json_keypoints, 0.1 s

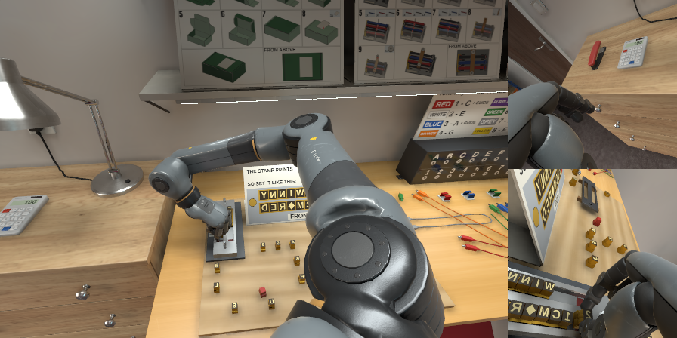R 449 -329 940, 0 0 -100, -93 -37 0, 0, tips 16 36 123, 25 58 124, 6 45 64, -13 42 57. L 569 209 1183, 0 0 -100, -100 0 0, 96, tips 17 13 122, 29 -106 123, 6 -107 125, -18 -107 121. Base. Head -51 38. Camera 105 -67 1491, 50 -62 -61, -78 -63 0
{"right": {"points": [449.5, -328.8, 1059.6, 458.5, -325.6, 939.5, 439.9, -333.0, 939.6], "thumb": [15.7, 35.5, 123.0], "index": [24.5, 58.3, 124.4], "middle": [5.6, 44.7, 63.8], "ring": [-13.5, 42.2, 56.6]}, "left": {"points": [569.4, 208.6, 1302.6, 511.3, 208.7, 1182.6, 627.3, 208.5, 1182.5], "thumb": [16.9, 12.6, 122.0], "index": [29.1, -106.0, 123.5], "middle": [5.6, -106.9, 124.6], "ring": [-18.0, -107.0, 121.0]}, "base": [0.0, 0.0, 0.000], "head": [-0.888, 0.656]}

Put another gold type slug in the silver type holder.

{"right": {"points": [450.0, -329.7, 1059.6, 459.0, -326.6, 939.5, 440.3, -333.8, 939.6], "thumb": [18.4, 46.5, 119.8], "index": [23.6, 47.5, 119.9], "middle": [5.6, 44.3, 64.1], "ring": [-13.3, 41.9, 56.9]}, "left": {"points": [569.2, 208.2, 1302.6, 511.1, 208.3, 1182.6, 627.1, 208.2, 1182.5]}, "head": [-0.886, 0.656]}
